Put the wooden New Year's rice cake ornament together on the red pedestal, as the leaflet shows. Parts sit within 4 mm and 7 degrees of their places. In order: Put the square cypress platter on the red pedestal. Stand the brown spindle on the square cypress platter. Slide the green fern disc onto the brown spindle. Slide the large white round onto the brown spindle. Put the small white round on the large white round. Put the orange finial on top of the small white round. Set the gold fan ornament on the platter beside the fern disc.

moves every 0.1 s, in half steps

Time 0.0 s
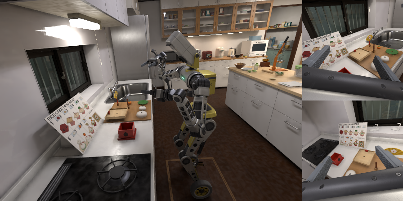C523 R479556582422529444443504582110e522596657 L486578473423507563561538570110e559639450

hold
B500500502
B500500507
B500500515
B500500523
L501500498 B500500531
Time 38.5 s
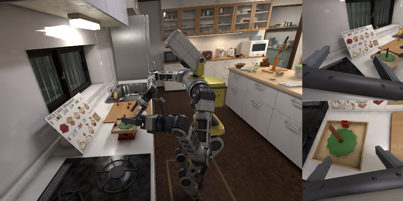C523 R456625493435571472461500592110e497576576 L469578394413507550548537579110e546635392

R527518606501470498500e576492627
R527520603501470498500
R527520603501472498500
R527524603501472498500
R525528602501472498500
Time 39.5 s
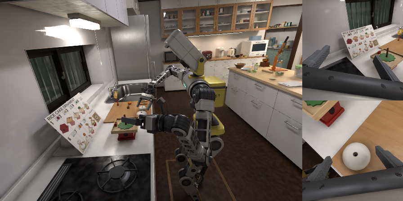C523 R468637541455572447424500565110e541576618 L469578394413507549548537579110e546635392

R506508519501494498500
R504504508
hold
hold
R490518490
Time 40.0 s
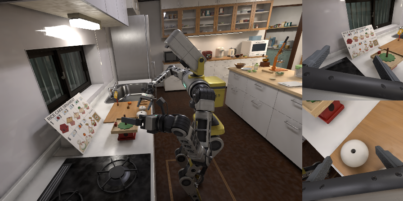C523 R468638543457573447423500563110e543576618 L469578394413507549548537579110e546635392

R481534482
R482546480500498500500
R487546483
R493540490e471504489
R495530494e481502492
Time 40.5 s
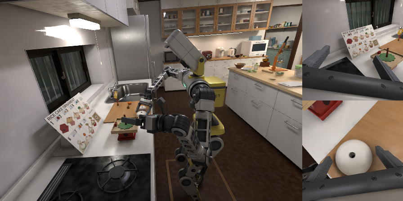C523 R465650538457573446422500562110e534578615 L469578394413507549548537579110e546635392

R497518498
R498510499
hold
hold
R500500500500500500460
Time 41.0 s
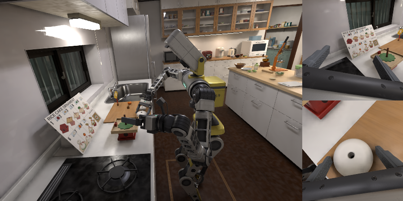C523 R464652538457573446422500563107e532579614 L469578394413507549548537579110e546635392

R500500500500500500460
R499500502500500500460
R500500500500500500490
R500500500500500500490
R500500500500500500490
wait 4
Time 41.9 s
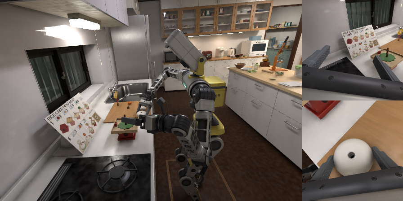C523 R464652538457573446422500563093e532579614 L469578394413507549548537579110e546635392

R500472497
R497442493
R492418480
R487410463
R482408450e472464485
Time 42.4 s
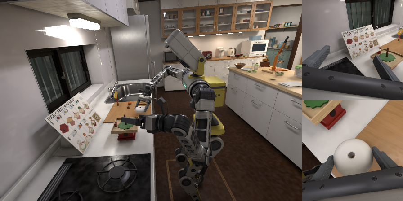C523 R463636534457573446422500563093e533574614 L469578394413507549548537579110e546635392

R481410444e464462479
R478416438e455460470
R473424431e448460463
R469434423e441462452
R469444416e438464443
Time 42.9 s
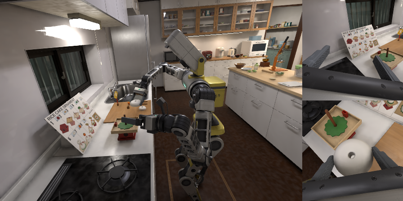C523 R456615516457573446422500563093e520564605 L469578394413507549548537579110e546635392

R468456411e436468434
R466468404e437474427
R464480403e438480418
R464490403e443488415
R466498407e451496418
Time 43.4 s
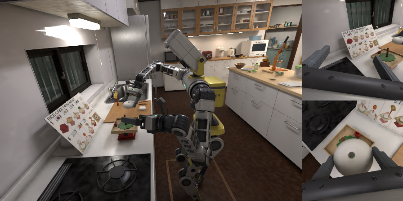C523 R448608491457573446422500563093e503557584 L469578394413507549548537579110e546635392

R468504415499498502500e458502421
R475506435
R483504456
R489502475
R495502486
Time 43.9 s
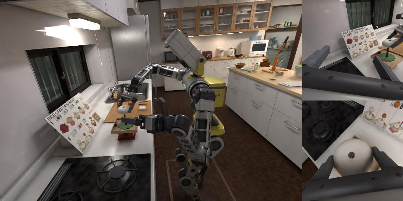C523 R442609475458573446421500562093e496558569 L469578394413507549548537579110e546635392

hold
R498500499
hold
hold
R502518501
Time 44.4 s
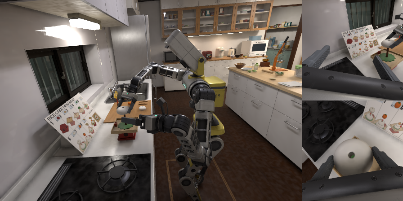C523 R442609474458572446421500562093e496558568 L469578394413507549548537579110e546635392

R502538501
R500554500
R501560498
R500564500
R502562501e493524493
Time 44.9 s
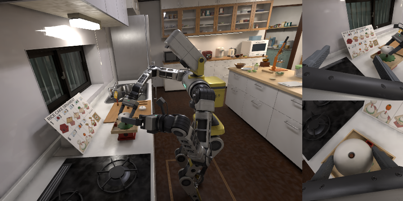C523 R442623474458573446421500562093e494565568 L469578394413507549548537579110e546635392

R500550500
R500538500
R502526501
R500514500
R500504500
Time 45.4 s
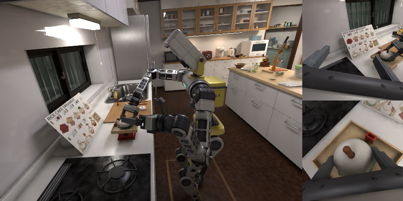C523 R442632474457572446421500562093e493570566 L469578394413507549548537579110e546635392

hold
hold
R500500500500500500516
hold
hold
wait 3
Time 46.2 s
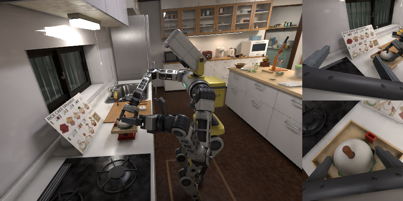C523 R442632474457572446421500562109e493570566 L469578394413507549548537579110e546635392

R513480517
R525458533
R534446552500502500500
R536454566501504498497
R535474585501506498500e544476579
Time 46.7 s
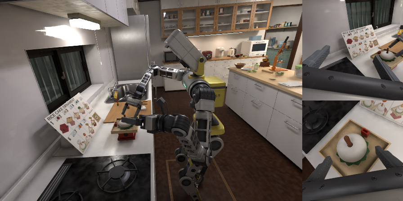C523 R448623484457573447422500563106e499564578 L469578394413507549548537579110e546635392

R532496599500506500497e552490585
R528512609500508500500e560504588
R527516610500510500497e566508582
R525516609500510500500
R526516608501508498500
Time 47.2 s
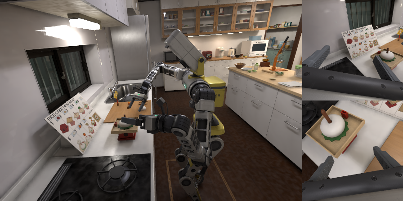C523 R455624512452572450428500569100e515564601 L469578394413507550548537579110e546635392

R526518608501508498500
R526520608500510500496
R526522608500510500500e591520551
R526524608501510498500e591520541
R524526606501510498500e593526535
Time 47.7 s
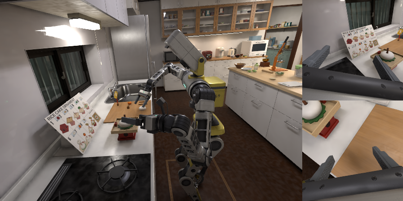C523 R462629542448572454434500575096e539570617 L469578394413507549548537579110e546635392

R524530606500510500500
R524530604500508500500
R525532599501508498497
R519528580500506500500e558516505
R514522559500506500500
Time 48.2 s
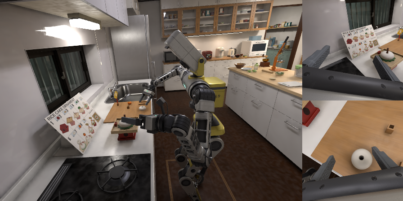C523 R468637568445572458440501580093e561578622 L469578394413507550548537579110e546635392

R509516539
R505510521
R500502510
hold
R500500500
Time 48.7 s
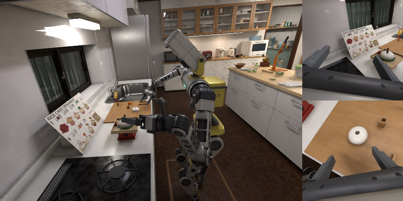C523 R469639573444572459441500581093e564579622 L469578394413507549548537579110e546635392

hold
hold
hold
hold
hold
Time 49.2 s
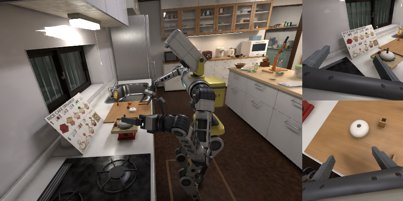C523 R469639573444572459441500581093e564579622 L469578394413507549548537579110e546635392

R479500495502506501500
R457500488500512503500
R434500479499518502500
R420500477499524502500e414488490
R419498476499524502500
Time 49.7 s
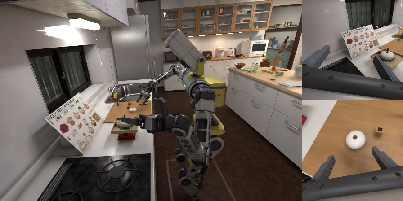C523 R457639569439572466451500587093e550576620 L469578394413507549548537579110e546635392

R426500479499520502500
R444498485500516503500
R463500490500512503500
R478500496499508502500
R487500498
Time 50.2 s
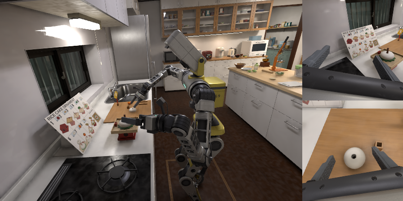C523 R443640565434570474463500593093e536575616 L469578394413507549548537579110e546635392

R494500498500502500500
hold
hold
hold
R503522500
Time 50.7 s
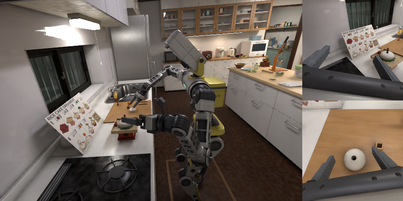C523 R442640565434571475464500593093e536575616 L469578394413507549548537579110e546635392

R504544498
R500552497
R492546497
R492532497
R495518496
